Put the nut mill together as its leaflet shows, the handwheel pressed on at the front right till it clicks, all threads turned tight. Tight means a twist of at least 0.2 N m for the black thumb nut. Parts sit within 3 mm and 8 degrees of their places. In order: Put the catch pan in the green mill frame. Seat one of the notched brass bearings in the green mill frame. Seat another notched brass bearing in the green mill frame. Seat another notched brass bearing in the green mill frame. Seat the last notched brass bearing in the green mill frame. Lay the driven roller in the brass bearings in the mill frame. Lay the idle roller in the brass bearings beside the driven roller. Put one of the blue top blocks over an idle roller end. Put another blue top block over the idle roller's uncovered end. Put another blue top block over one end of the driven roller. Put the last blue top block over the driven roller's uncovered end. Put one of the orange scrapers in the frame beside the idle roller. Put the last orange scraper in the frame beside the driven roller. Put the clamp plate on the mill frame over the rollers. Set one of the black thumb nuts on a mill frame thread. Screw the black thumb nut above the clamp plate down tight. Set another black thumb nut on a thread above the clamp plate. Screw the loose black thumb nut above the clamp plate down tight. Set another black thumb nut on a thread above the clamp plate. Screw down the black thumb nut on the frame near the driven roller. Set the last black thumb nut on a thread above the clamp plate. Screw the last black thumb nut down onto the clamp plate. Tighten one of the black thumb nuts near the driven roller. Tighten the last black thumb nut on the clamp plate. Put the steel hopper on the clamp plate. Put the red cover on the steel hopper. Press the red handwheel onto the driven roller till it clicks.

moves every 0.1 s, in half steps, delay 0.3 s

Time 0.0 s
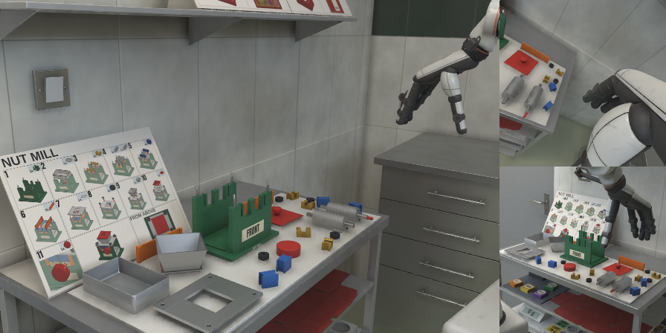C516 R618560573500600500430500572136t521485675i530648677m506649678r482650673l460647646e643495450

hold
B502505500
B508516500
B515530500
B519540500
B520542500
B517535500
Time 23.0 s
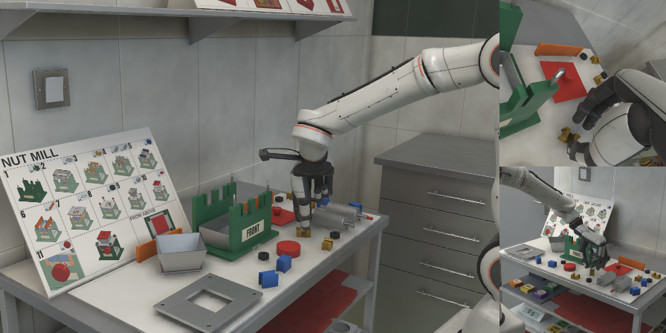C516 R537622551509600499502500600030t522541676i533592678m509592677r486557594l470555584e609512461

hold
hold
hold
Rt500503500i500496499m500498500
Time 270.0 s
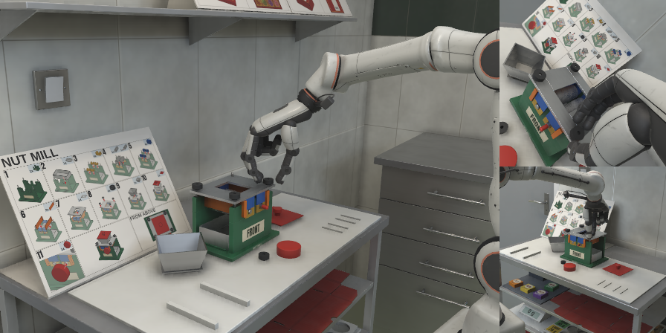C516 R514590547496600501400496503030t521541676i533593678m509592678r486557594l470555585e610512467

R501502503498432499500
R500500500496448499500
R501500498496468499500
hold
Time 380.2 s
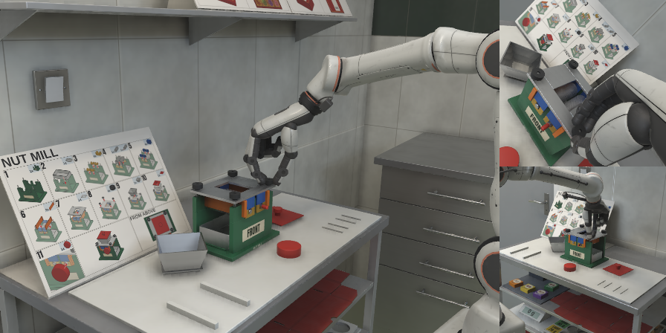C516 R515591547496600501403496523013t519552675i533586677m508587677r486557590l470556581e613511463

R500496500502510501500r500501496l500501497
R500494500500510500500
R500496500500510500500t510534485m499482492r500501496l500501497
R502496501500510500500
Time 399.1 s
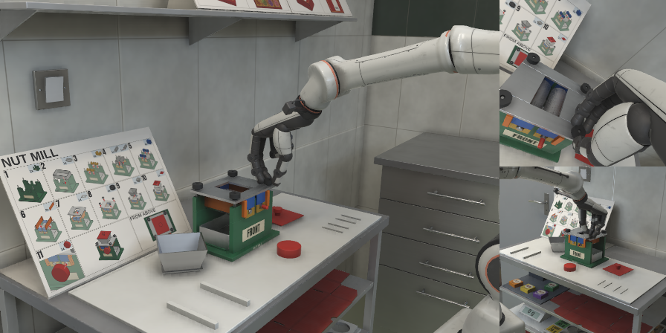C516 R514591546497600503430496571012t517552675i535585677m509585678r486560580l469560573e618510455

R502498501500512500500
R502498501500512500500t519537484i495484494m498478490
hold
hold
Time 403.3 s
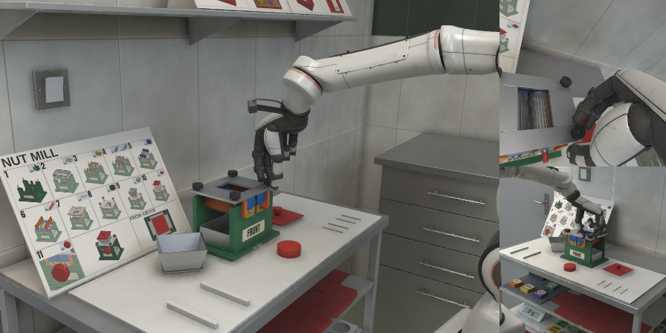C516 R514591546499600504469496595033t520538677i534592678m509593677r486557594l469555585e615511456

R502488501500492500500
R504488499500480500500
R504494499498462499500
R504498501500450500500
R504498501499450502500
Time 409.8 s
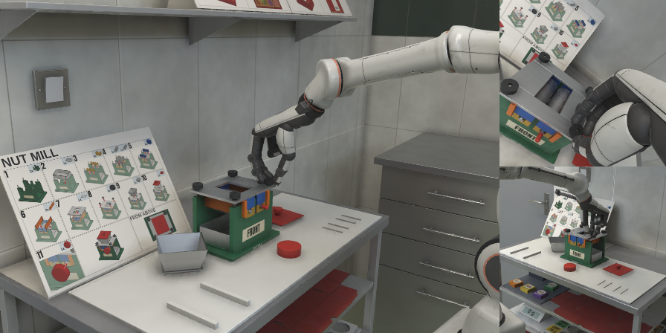C516 R515591548496600503419495558010t517552675i535587678m508579674r485561579l469560572e617510456

R498496493498512499500
R496498492500512500500
R496498492500514500500
R498496493498514499500
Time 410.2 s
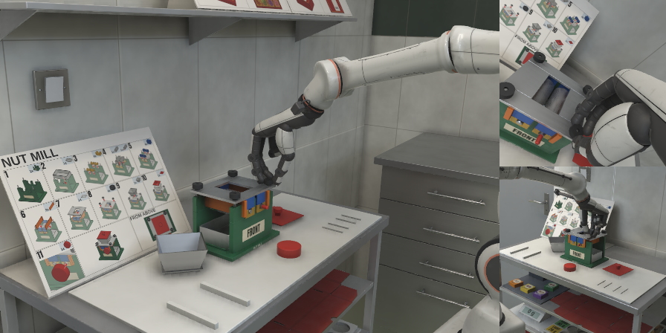C516 R515591547497600503423495563010t517552675i535587678m508580675r485561579l469560572e618510455

R498498493498512499500
R498498495498512499500
R498498493498514499500
R498498495500514500500
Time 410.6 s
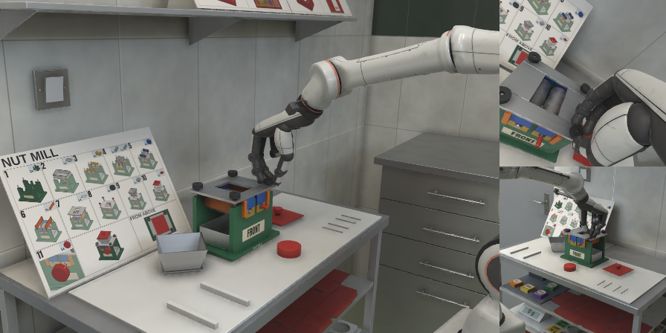C516 R515591547497600504427495569011t516552675i535587678m508581675r485561579l469560572e618510455

R498498495500512500500
R499498497500512500500
R499498497498512499500
R499498497498512499500
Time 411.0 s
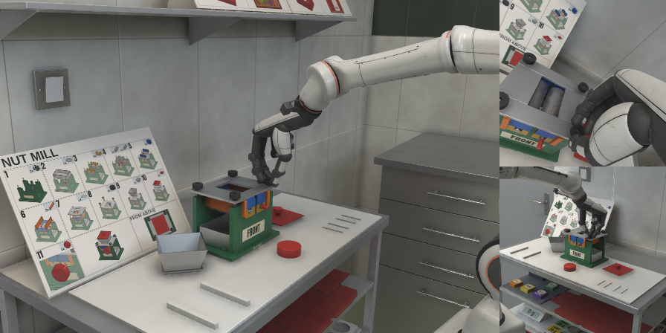C516 R515591547497600504433495574013t526551676i534586678m508583675r485561579l469560572e618510455

hold
hold
Rt510536483m500488495
Rt486517492i497485494m500487494
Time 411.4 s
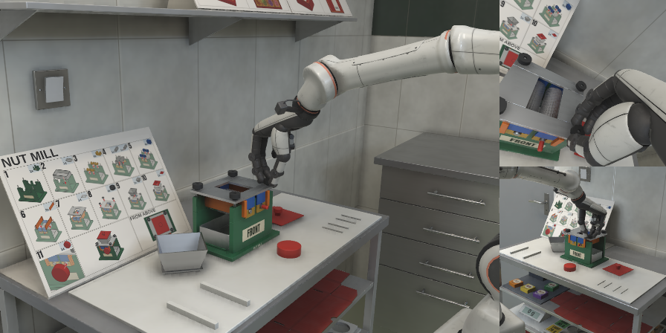C516 R515591546498600504437496577013t528551676i534586678m508584676r485561579l469560572e618510455

R508498495500502500500t490509496i498486495m500490495
R509498493t489500500i499491496m500495497r500499502l501499502
Rt489481507i501501500m500505501r500498505l502496505
Rt487468509i501508501m501511503r500497511l501498507
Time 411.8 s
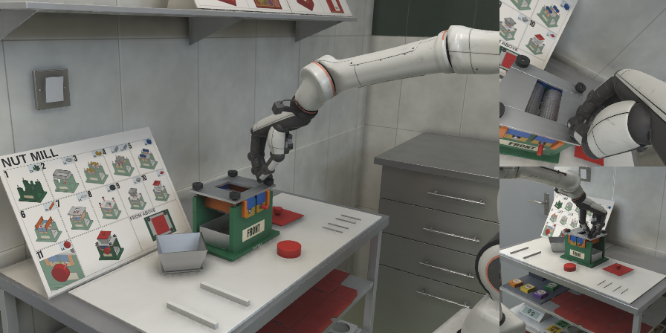C516 R513591547497600504438495578000t540573667i532583677m508580675r485561579l469560572e618510455

Rt487468509i501508501m501512503r500498507l501497510
Rt485471507m501510502
Rt488487502m500503501r500500503l501498504
Rt494498500l500500502
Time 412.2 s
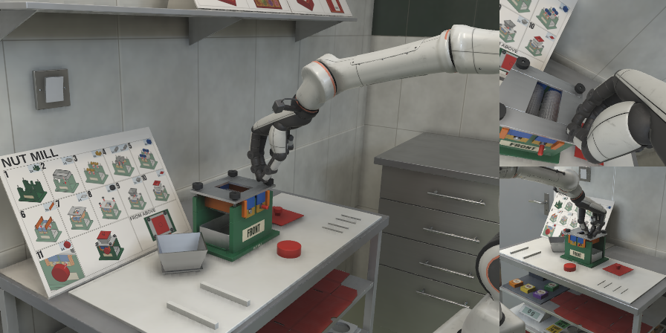C516 R514590546497600504438495578020t530549675i533590678m509590677r486558589l470557580e618510454

Rt498503500m500498500r500500503
Rr500500503
R500498500500498500500t501502500
R502496501500488500500r500499502
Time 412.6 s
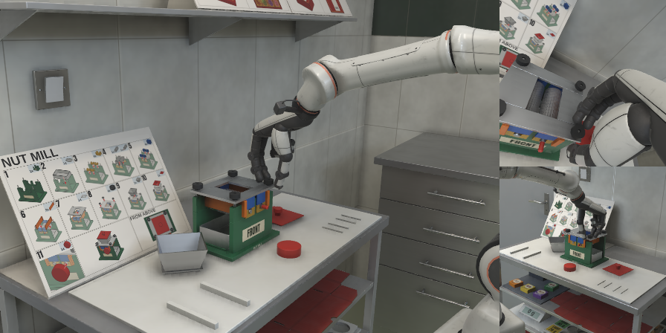C516 R515591546498600504438495578033t520538677i534592678m509593678r486558591l469555585e618510454

R504494501500474500500
R504494499500464500500
R504498501498458499500
R504500501497456501500
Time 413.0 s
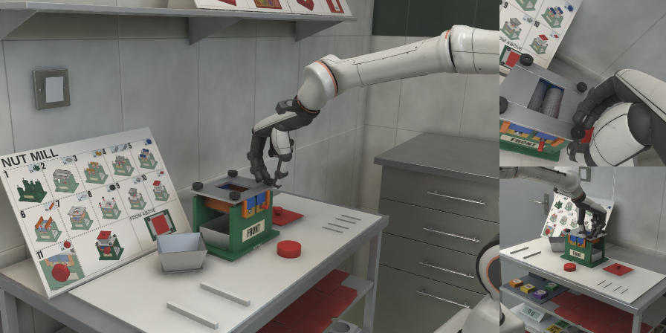C516 R515591546498600504431496572031t521541677i534592678m509593678r486557594l469555585e618510455

R503498503499454502500
R504498501499450502500
R502498501497448501500
R501500503497444501500
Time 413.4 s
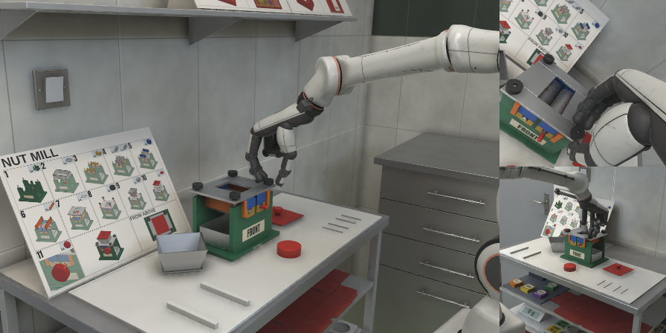C516 R515590547497600503411496546031t521540677i534592678m509593678r486557594l469555585e616511458

R503500503497438501500
R503500503497436501500
R501500503498446499500
R502500501498462499500
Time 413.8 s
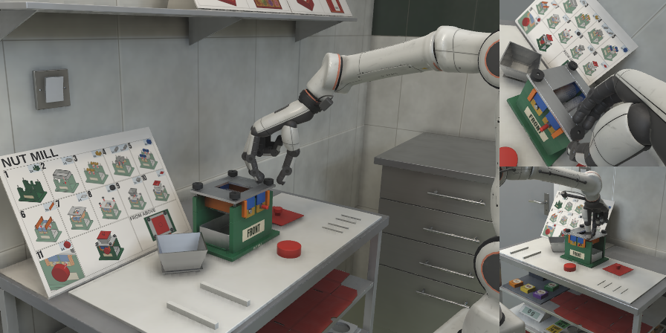C516 R515590547496600502400496505031t521540677i534592678m509593678r486557594l469555585e611512466

R503500499496482499500
hold
R503500499498500499500
hold
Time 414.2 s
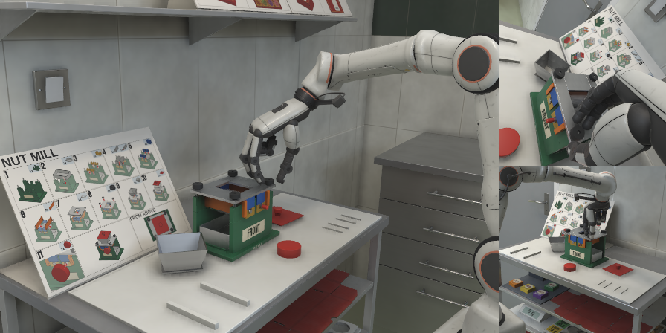C516 R515590547495600500403496476031t521540677i534592678m509593678r486557594l469555585e606515475

Rt500504500i500497501m500495500
R502500501t500505500i500496501m500494500
R502502501t500505500i500495500m500494500
Rt500505500i500493500m500499500
R504502499500504500500t500505500i500493499m500500499
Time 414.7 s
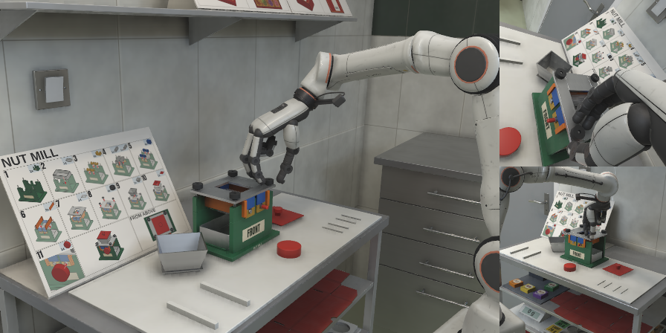C516 R515590547496600499403496476027t521542677i534591678m509590678r486557594l469555585e605515476

R504500499500518500500t500505500i500499499
R505500498500532500500t500501499i499496499m500498499
R503500497500536500500t502515495i498488497m499490497r500501497l501500497
R503498497502536501500t503529489i497481495m499483494r500500496l501501496
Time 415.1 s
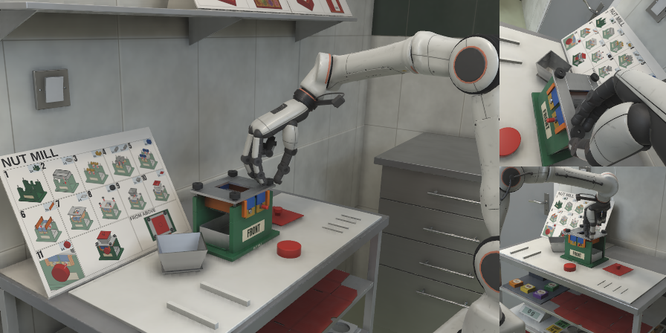C516 R515591548496600499402496478019t521548677i534586679m509589678r486557594l469555585e606514474

R503498499502538501500t505537484i496478492m499480491r500500496
R503498497502538501500r500500496l501501496
R503498499502538501500r500500496
R503498499503538499500t508529489i496485494m498484493r500500496l501501497
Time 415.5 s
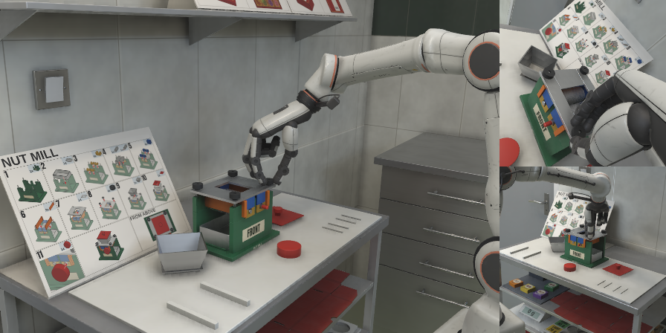C516 R515591547496600499400496505013t520551676i535584679m509587678r486557591l470556582e610512467

R504498501503538499500t510530488i496484494m498482492r500501496l500501497
R504498501502534501500t513533486i496483493m498480491r500501496l500501497
R503498503502524501500t515536485i495482493m499478490r500501496l500501497
R503498503503514499500i495483493r500501496l500501497
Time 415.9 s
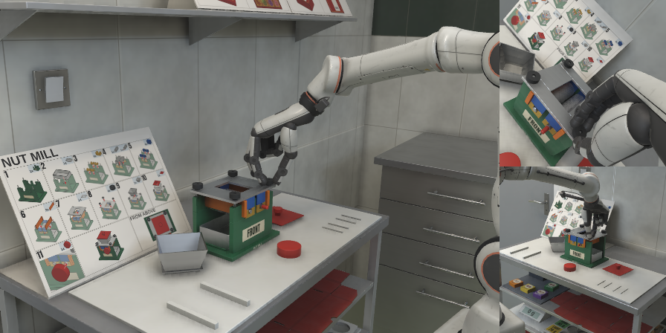C516 R515591546496600500405496532012t515552675i535582678m509588678r486557587l470557578e614511460

R505498504503512499500t518536485l500501497
R504498506500512500500t519536485r499502498
R504498506500512500500
R504498506501512498500t521537484r499502499
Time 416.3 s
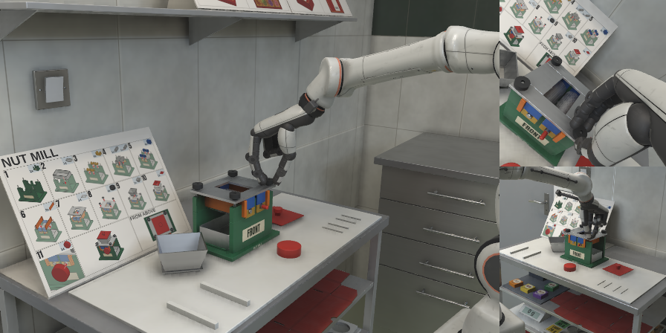C516 R514591546496600502411496546011t512552675i534580677m509588678r486558582l469559574e616511457

R504498506501512498500
R504498506500514500500t523537484m498476489r500502499
R506498506500514500500
R506498506500514500500
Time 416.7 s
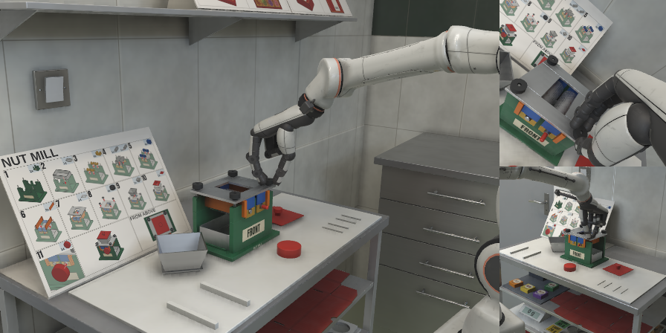C516 R514591546496600502414496551011t512552675i534580677m509589678r485560580l469559573e617510457

R506498506501514498500t525538483
R508498507503512499500t514536484
R510498508501512498500t494526488i497485494m500478491
R512498509500512500500
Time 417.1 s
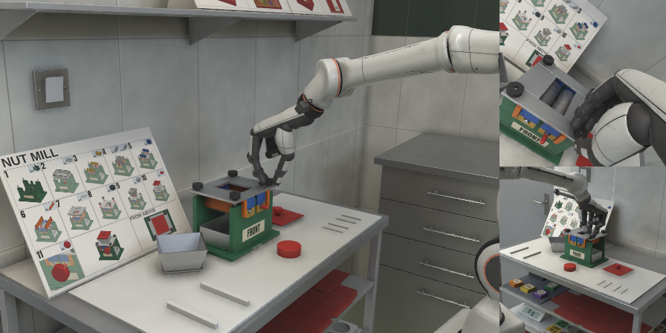C516 R514591545496600502418496558010t525553676i534578677m508589678r486561580l469559573e617510456

R512498509500512500500
R512498507501512498500t493526488
Ri496485494m499477490
Rt494527488
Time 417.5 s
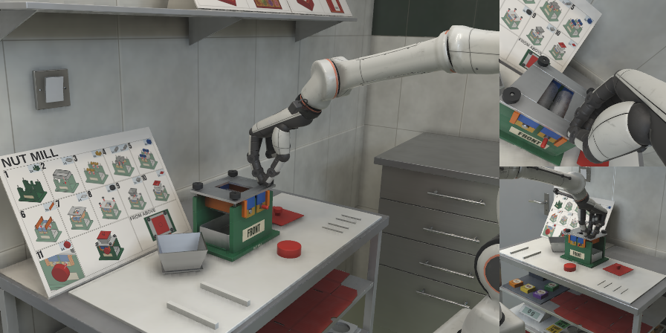C516 R513591545496600502423495563000t533561673i534577677m508588679r486561580l469559573e618510455

hold
R512500509i497484493
Rt494527487
Rt496525488i497485494m500478490
R512500507t493512494i498494497m500485493r500498503l501499502
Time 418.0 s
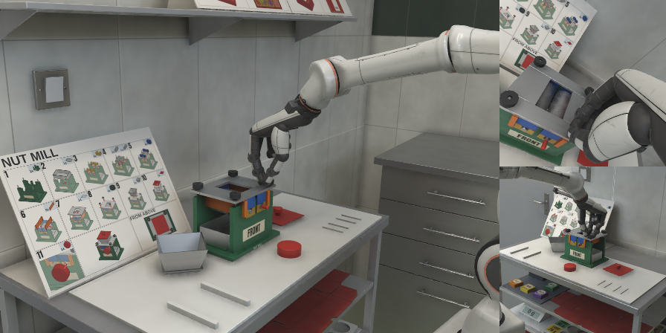C516 R513591545496600502425496566000t533561673i533577677m508589679r486561580l469559573e618510455

Rt490492501i500508500m500497497r500495507l501497508
Rt489480503i501513501m500504499r500496512l502496508
Rt488478504i501515502m500504499l501498509
Rt488480502i500511501
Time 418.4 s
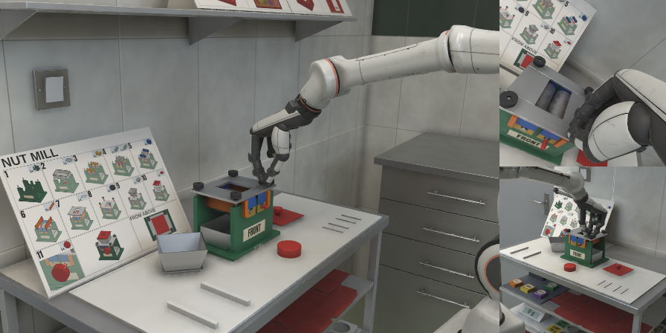C516 R514591546496600502425496566003t532560673i534578677m509589679r486559583l469558575e618510455

Rt495492501i499505500r500500503l500500503
Rt499500500i499501500r500500502
Rt502504500
hold
